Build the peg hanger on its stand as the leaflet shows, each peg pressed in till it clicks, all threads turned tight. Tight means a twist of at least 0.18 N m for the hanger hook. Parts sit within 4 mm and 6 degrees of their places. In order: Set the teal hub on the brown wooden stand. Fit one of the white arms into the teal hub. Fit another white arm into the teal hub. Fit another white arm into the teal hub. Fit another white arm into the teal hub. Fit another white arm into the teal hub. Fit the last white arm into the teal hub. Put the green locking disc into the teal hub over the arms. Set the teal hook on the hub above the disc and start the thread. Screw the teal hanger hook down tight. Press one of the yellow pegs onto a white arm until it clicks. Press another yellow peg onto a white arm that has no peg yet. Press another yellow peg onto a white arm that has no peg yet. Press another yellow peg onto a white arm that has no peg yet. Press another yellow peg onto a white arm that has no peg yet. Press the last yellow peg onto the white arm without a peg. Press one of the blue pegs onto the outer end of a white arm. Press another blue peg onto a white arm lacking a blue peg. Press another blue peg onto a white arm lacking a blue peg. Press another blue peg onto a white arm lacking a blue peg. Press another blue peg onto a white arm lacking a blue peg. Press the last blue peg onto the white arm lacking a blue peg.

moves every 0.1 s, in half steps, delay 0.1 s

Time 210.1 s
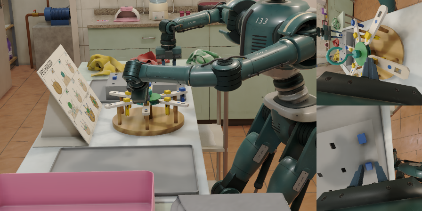C519 R510662813500600500600500499032e576599848 L488648698516564575487576437000e550610629

R500504500500500500468
hold
hold
hold
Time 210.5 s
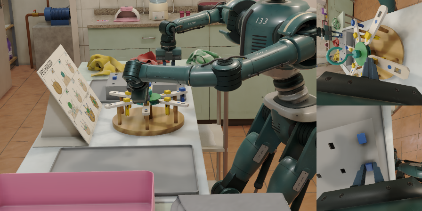C519 R510662813500600500600500499018e576599848 L488648698516564575487576437000e550610629

hold
hold
R501498502
R500484500
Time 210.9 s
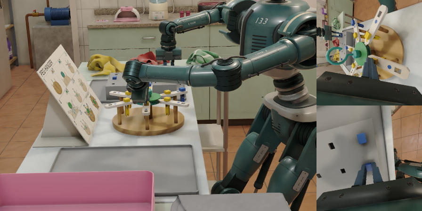C519 R510662814500600500600500499017e577599848 L488648698516564575487576437000e550610629

R500466500
R500436500e502508499
R499410498e495510499
R501398486500498500500e483506499
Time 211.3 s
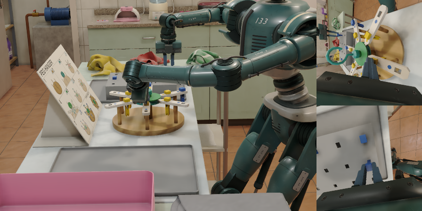C519 R511649813500600500600500499017e577601848 L488648698516564575487576437000e550610629

R502402468500492500500
R506426436502484499500
R507454403502474499500
R510478377500468500500
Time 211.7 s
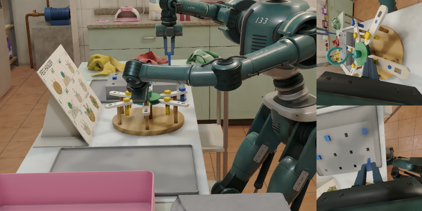C519 R512633800499600501599500511017e567598847 L488648698516564575487576437000e550610629

R512492364497464499500
R513498359499462498500
R513500359499462498500
R513500359497462499500
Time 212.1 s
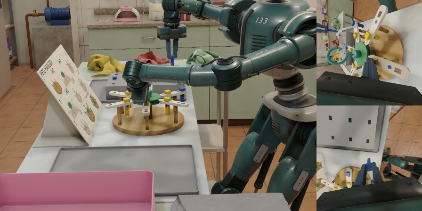C519 R514632771500600501593500537017e543591838 L488648698516565575487576437000e550610629

R513500359497462499500e379458407
R514500356498462501500e383456388
R512498357498462501500e397460375
R512500357497462499500
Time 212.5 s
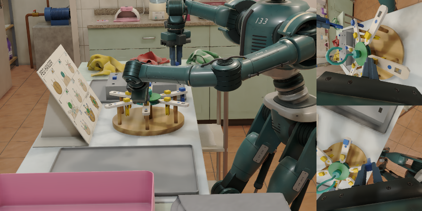C519 R517632741500600501579500561017e518583815 L488648698516564575487576437000e550610629

R512500357497464499500
R511500360498464501500
R511500363498464501500
R510504382498468501500e479490380
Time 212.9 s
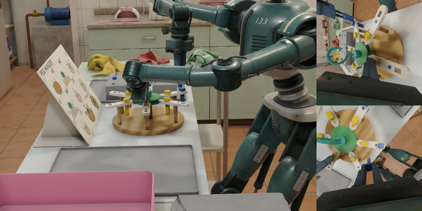C519 R520632711500600501560499580017e505580784 L488648698516564575487576437000e550610629

R507512411497476499500
R503522447497486499500
R499528475
R499520491498498501500
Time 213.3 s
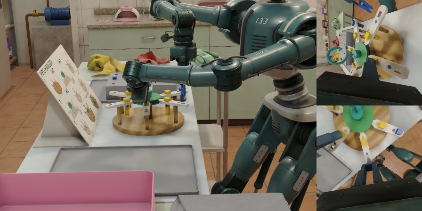C519 R521636699500600500550500587017e504581771 L488648698516564575487576437000e550610629

hold
hold
hold
hold
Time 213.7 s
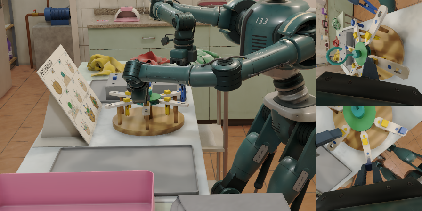C519 R521637698500600499549501587017e504581771 L488648698516564575487576437000e550610629

hold
R499506498500504500500
R500514496500506500500
R502518496
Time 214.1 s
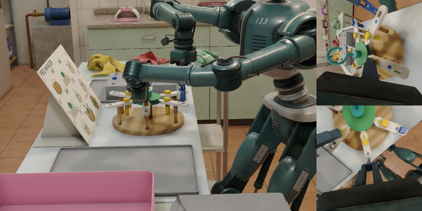C519 R521638698500600499552500586017e503582771 L488648698516564575487576437000e550610629

R501518497500502500500
R500516500
R500514500
hold
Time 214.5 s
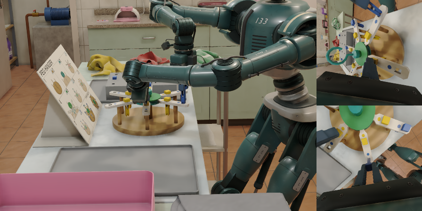C519 R521641698500600500552500585017e503583770 L488648698516564575487576437000e550610629

hold
hold
R502512499 L500506500
R503524501 L500510500
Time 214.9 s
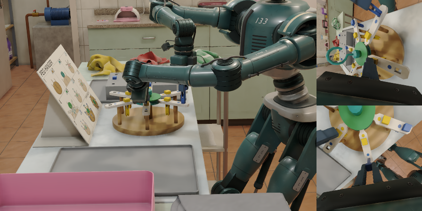C519 R521643698499600500552500585017e503584770 L488649698516564575487576437000e550610629

R503540501 L500508500
R503550501500498500500 L500506500
R503548501
R503538501
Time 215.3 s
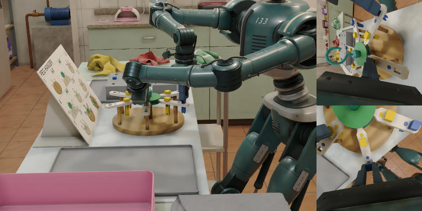C519 R521652698499600500552501586017e503589770 L488649698516564575487577437000e550610629

R503530501
R503524498
R504522500
hold
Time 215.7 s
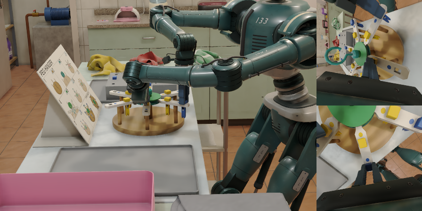C519 R521654698499600500552500586017e502590769 L488649698515564575487577437000e550610629

R503516501 L498502501
R503512501 L498498501
R504506500 L500496500
R504502500
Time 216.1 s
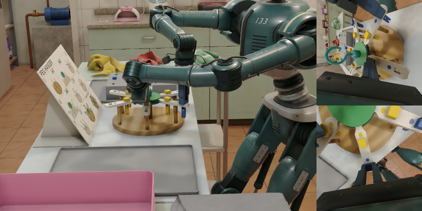C519 R521654698499600500552501586017e502590770 L488648698516564575487576437000e550610629

R502498499
R502494499
R502492499
R502492499
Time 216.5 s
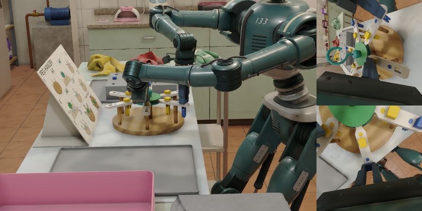C519 R521653698499600500552500586017e503590770 L488648698516564575487576437000e550610629

L500500500
hold
hold
R502482499
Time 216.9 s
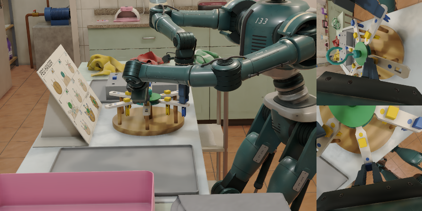C519 R521653698499600500552500586017e503589770 L488648698516564575487576437000e550610629

R502464499
R500446500
R500438500
R500444500e505462501
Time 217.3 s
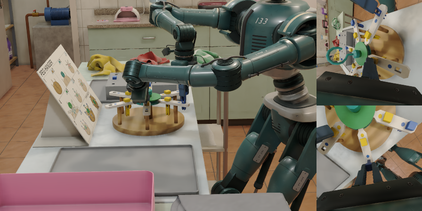C519 R521643698499600499552501586017e503585771 L488648698516564575487576437000e550610629

R500458500e504472500
R497476499
hold
hold
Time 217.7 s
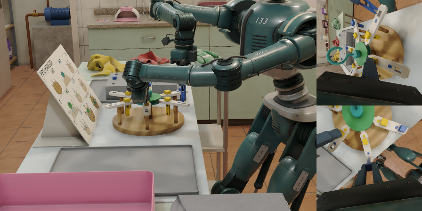C519 R521637698500600500552500586017e504581771 L488648698516564575487576437000e550610629

hold
R503508501
R504516500500498500500
R503518501
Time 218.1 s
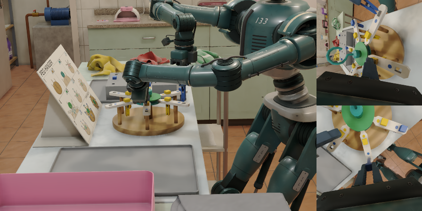C519 R522638698500600500551500586017e503582771 L488648698516564575487576437000e550610629

R500518500
R500516500
R500514500
R500508500
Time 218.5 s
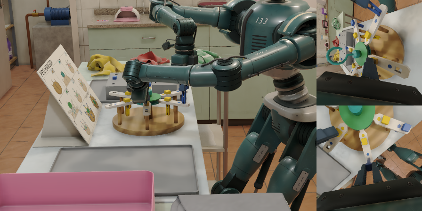C519 R522642698499600500551500586017e503583770 L488648698516564575487576437000e550610629

R502504499
hold
hold
R502512499 L500506500
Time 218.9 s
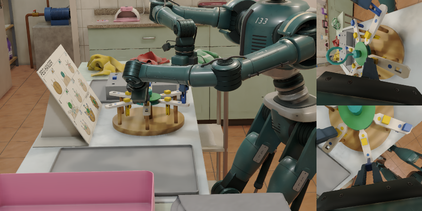C519 R522642698499600500551500586017e503583770 L488648698516564575487576437000e550610629

R502526499 L500510500
R502542499 L500508500
R502552499 L500506500
R502550499
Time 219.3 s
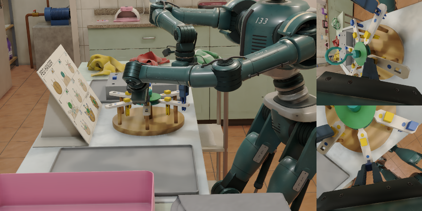C519 R522650698499600500551500586017e503588770 L488649698516564575487577437000e550610629

R503540498
R503532498
R504530500
R504530500
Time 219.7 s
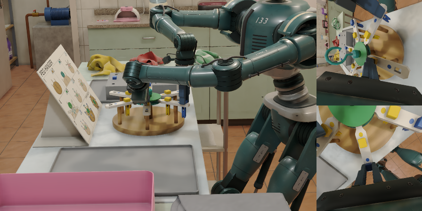C519 R522654698499600500551501586017e502590769 L489649698515564575487577437000e550610629

R503530501
hold
R503528501
R503524501 L498504501
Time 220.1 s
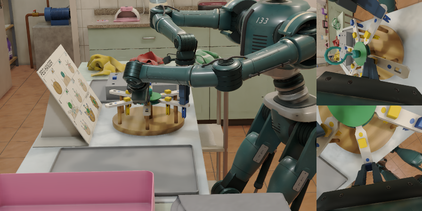C519 R522654698498600500551501586017e502590769 L489649698515564575487577437000e550610629

R503516501 L498498501
R503510501
R504504500 L498498501
R504500500
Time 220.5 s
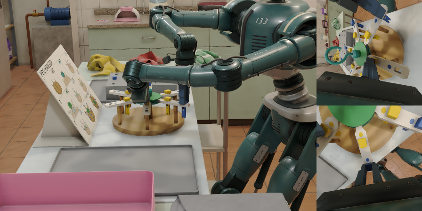C519 R521654698499600500551501586017e502590770 L488648698516564575487576437000e550610629

R504498500
R503494498
R503492498
hold
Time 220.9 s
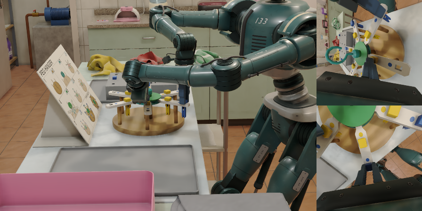C519 R522653698500600500551500586017e503590770 L488648698516564575487576437000e550610629

hold
hold
R502482499
R502464499
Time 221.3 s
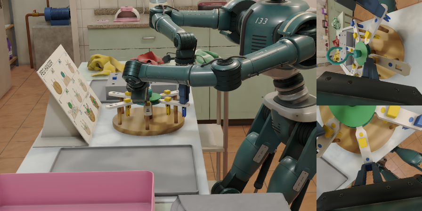C519 R522652698499600500551500586017e503589770 L488648698516564575487576437000e550610629

R502446499
R502440499e505460501
R500444500e506462499
R500458500e504478500
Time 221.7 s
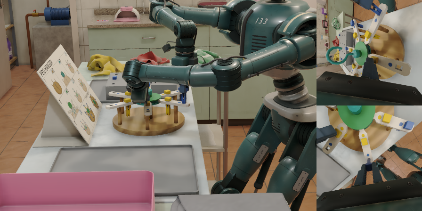C519 R522640698499600500551501586017e503582770 L488648698516564575487576437000e550610629

R498478501e502492499
hold
R500500500
hold
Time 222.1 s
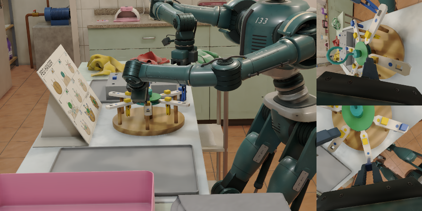C519 R522637698500600500551500586017e504581771 L488648698516564575487576437000e550610629

hold
R500506500
R500514500
R500518500
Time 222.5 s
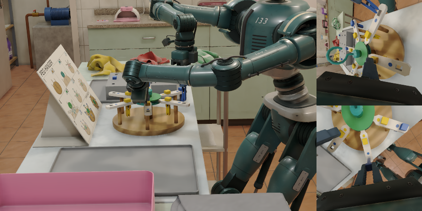C519 R522639698500600500551500586017e503582771 L488648698516564575487576437000e550610629

R500516500
R502514499
R502514499
R500510500
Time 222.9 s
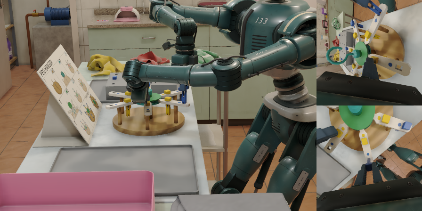C519 R522642698499600500551501586017e503583770 L488648698516564575487576437000e550610629

hold
hold
hold
R502512499 L500506500
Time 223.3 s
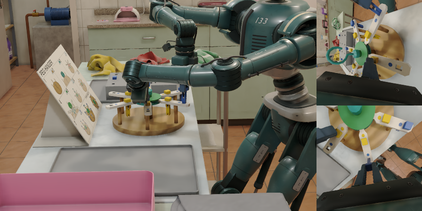C519 R522642698499600500551500586017e503583770 L488648698516564575487576437000e550610629

R502526499 L500510500
R502542499 L500510500
R502552499499498498500
R503550501
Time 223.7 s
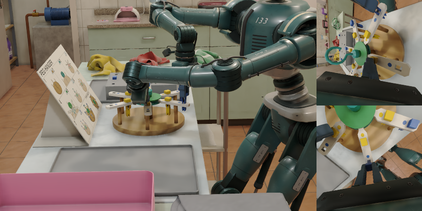C519 R522650698500600500551500586017e503588770 L488649698516564575487577437000e550610630

R503538498
R503530498
R503530498
R503532498
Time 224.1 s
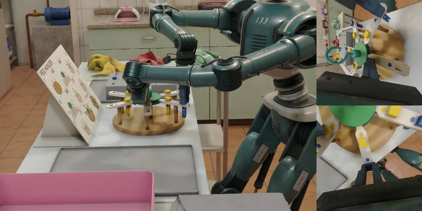C519 R522654698499600500551501586017e502590769 L489649698515564575487577437000e550610629

L498508501
hold
hold
R502524499 L497504502
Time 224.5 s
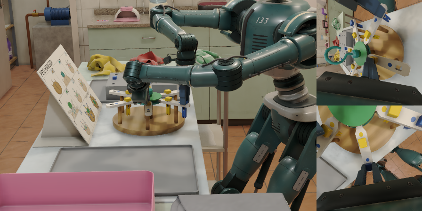C519 R522654698498600500550501586017e503590769 L489649698515564575487577437000e550610629

R500516500 L497498502
R502510499
R502504499
R503500498
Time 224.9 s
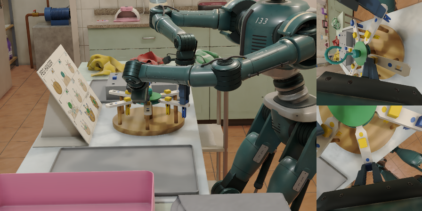C519 R522654698499600500550500586017e502590769 L488648698516564575487576437000e550610629

R503498498
R503494498
R503492498
hold
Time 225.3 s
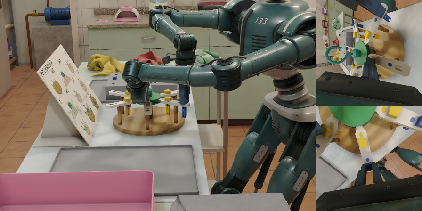C519 R522654698500600500550500586017e502590770 L488648698516564575487576437000e550610629

hold
L502500499
hold
hold
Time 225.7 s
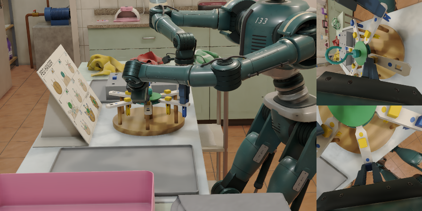C519 R522653698500600500550500586017e502590770 L488648698516564575487576437000e550610629

R503502498
R503506498501500502515
hold
hold
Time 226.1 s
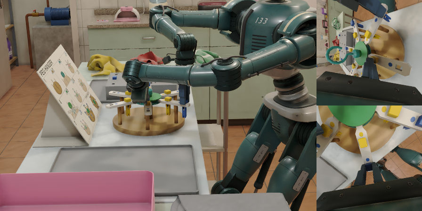C519 R522654698499600500550501586027e502590769 L488648698516564575487576437000e550610629

hold
R501502502
R501490502
R500470500
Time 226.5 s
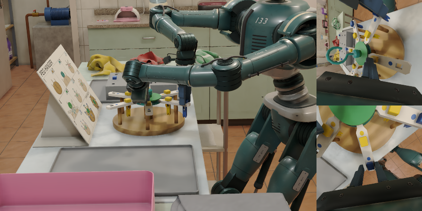C519 R522653698499600500550500586032e503590769 L488648698516564575487576437000e550610629

R497440499
R498414501
R498400501e509442504
R500396500 L500498500
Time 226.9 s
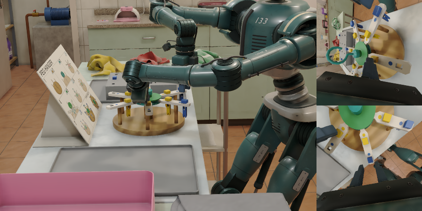C519 R522636698499600500550501586032e504581770 L488648698516564575487576437000e550610629

R499394498 L500486500
R499394498 L500474500499500503500
R498394501502502499500 L504468502498506515500
R496398505 L509470504494512532500
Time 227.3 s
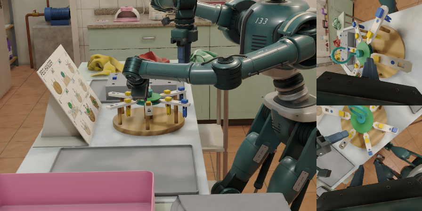C519 R522613698500600500550500586032e506570770 L489644698514566574483575437000e550608627

R488410519500506500500e519452516 L516484507488518549500
R478430537500510500500e524450539 L520500509484524563500
R461466563500516500500e516474565 L521508511480530568500
R447500583500522500500e507508585 L521506511478532567500
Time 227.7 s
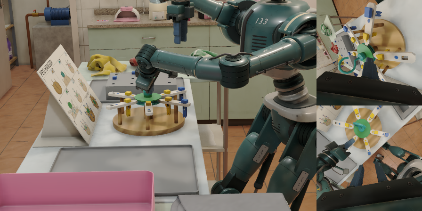C519 R517598706500600500556500583032e510561778 L493642700495576565443551436000e555604618

R438528598500526500500e505532597 L519506512474532565500
R436542604500526500500e512542600 L521506511471532564500
R436546606500526500500e519542598 L520504509467534562500
R434548607503528501500 L520502509464534561500
